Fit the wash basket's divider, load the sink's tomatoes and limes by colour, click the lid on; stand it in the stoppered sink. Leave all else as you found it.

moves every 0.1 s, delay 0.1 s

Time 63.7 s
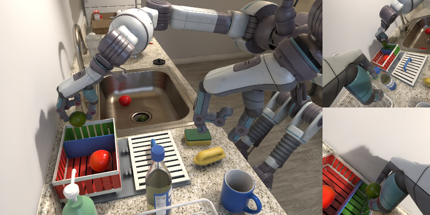C533 R431596395480598503408482465030t522523653i522591655m509555579e495545515 L527562333492600503595508471023t521472653i522412655m509445593e658555315

R500504498497499508500
R501506496496499512500e499502508
R502509495495499513500e499503506
R502511495495499513500e498509503
R501516497496500509500e498512501
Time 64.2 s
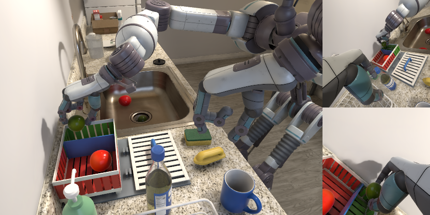C533 R430598393463593496413464466030t522523653i522591655m509555579e494547517 L527562333492600503595508471023t521472653i522412655m509445593e658555315

R501526499498500505500
R499528499
R500535500
R500531500
R501523500
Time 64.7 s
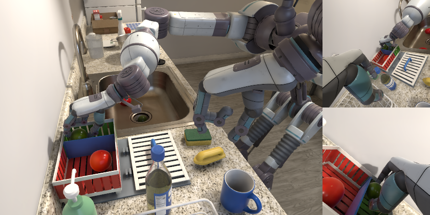C533 R430614392457590493416457466030t522523653i522591655m509555579e493556517 L527562333492600503595508471023t521472653i522412655m509445593e658555315

R501517500
R500512500t500507499i501492499m500501500
R500506500t500502500i500497500m500501500
Rt500499500i500501500m500499500
Rm500499500
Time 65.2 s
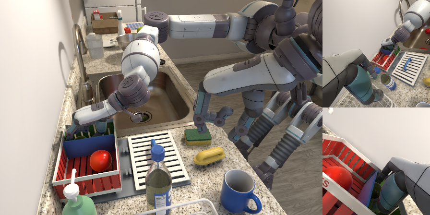C533 R430620392457590493416457466032t522522653i522592655m509556579e493559516 L527562333492600503595508471023t521472653i522412655m509445593e658555315

R500501500t500499500i500501500
Rt500499500
Rt500497500i499502500
Ri500502500
hold
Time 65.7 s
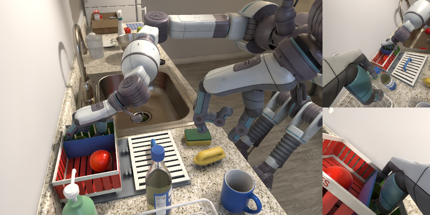C533 R430620392457590493416457466035t521520653i521594655m509555579e493559516 L527562333492600503595508471023t521472653i522412655m509445593e658555315

Rt501500500i500502500m500500505
Rt500501500i500501500m500500507
Rm500499507
Rt500501500
hold
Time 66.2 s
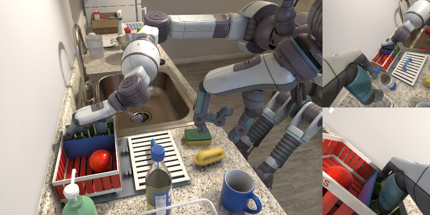C533 R430620392457590493416457466035t522520653i521596655m509554586e493559516 L527562333492600503595508471023t521472653i522412655m509445593e658555315

hold
R500494500
R500487500
R500475500m500500502
R500466501t500499500i500501500m500501504
R500461506499502500500t500495500i500505500m500501505
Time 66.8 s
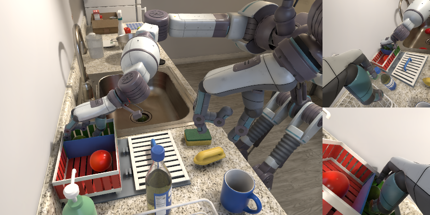C533 R430613392457590493416457467035t522520653i521596655m509553588e493554517 L527562333492600503595508471023t521472653i522412655m509445593e658555315

R501466514499504499500t500492500i500508500
R502477528499507497500t500490500i500510500m500500502
R503487539498510496500m500500501
R503494548498513496500m500500501
R503497552498514496500
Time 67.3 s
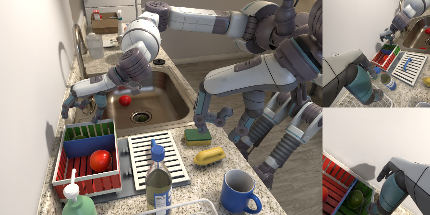C533 R432599405459591496411459479050t523510653i521607655m509554592e493548529 L527562333492600503595508471023t521472653i522412655m509445593e658555315

R504500553498515496500t499499500
R504502553498515495500
R504506552498515495500
R504509551499515495500e503500530
R504514551499515495500e503503527
